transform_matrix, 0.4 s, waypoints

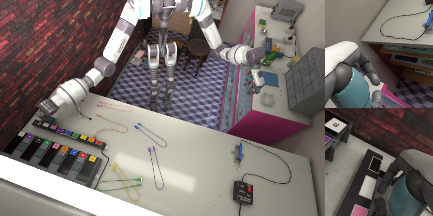R 503 -942 19, 8 1 -100, -58 -81 -5, 1, tips 24 43 134, 27 74 136, 9 56 79. L 621 482 201, 0 1 -100, -94 -34 -1, 2, tips 24 -42 133, 27 -75 135, 9 -54 93. Base. Camera 1146 -322 1102, -48 15 -86, 22 97 5
right matrix: 0.812 -0.579 0.077 0.503 -0.582 -0.813 0.011 -0.942 0.056 -0.054 -0.997 0.019; gripper: 0.001; thumb: 0.024 0.043 0.134; index: 0.027 0.074 0.136; middle: 0.009 0.056 0.079
left matrix: 0.345 -0.939 0.002 0.621 -0.939 -0.345 0.013 0.482 -0.011 -0.006 -1.000 0.201; gripper: 0.002; thumb: 0.024 -0.042 0.133; index: 0.027 -0.075 0.135; middle: 0.009 -0.054 0.093
base: 0.000 0.000 0.000

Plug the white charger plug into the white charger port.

right matrix: 0.812 -0.578 0.077 0.503 -0.581 -0.814 0.011 -0.941 0.056 -0.054 -0.997 0.019; gripper: 0.006; thumb: 0.024 0.040 0.134; index: 0.026 0.077 0.136; middle: 0.009 0.055 0.080
left gripper: 0.003; index: 0.026 -0.075 0.135
base: 0.000 0.000 -0.001
